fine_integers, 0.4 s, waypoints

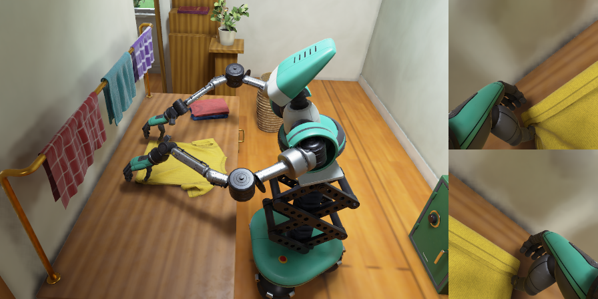R 748 -170 839, 21 -2 -98, 97 -8 21, 47, tips 15 16 124, 21 78 126, 4 78 125, -13 78 122, -27 80 109. L 769 125 835, 21 -1 -98, -97 9 -21, 47, tips 15 -16 124, 21 -78 125, 4 -78 125, -13 -78 122, -27 -80 109. Base. Camera 457 1162 1737, -4 -81 -59, -100 3 2
74786,-16977,83854,21872,20141,2110,4675,1494,1604,12424,2113,7798,12557,437,7759,12534,-1273,7800,12154,-2735,8020,10876,76854,12469,83535,-20156,22051,-2276,4690,1523,-1599,12426,2091,-7782,12496,385,-7798,12529,-1258,-7775,12189,-2726,-8032,10910,0,0,0

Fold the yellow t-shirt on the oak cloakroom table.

74690,-16937,83836,21975,20229,1978,4756,1480,1582,12423,2221,7765,12561,441,7779,12539,-1349,7748,12219,-2726,8028,10872,76782,12485,83584,-20187,22095,-2189,4746,1512,-1619,12427,2071,-7801,12521,414,-7814,12489,-1254,-7782,12185,-2703,-8051,10875,1172,-87,0
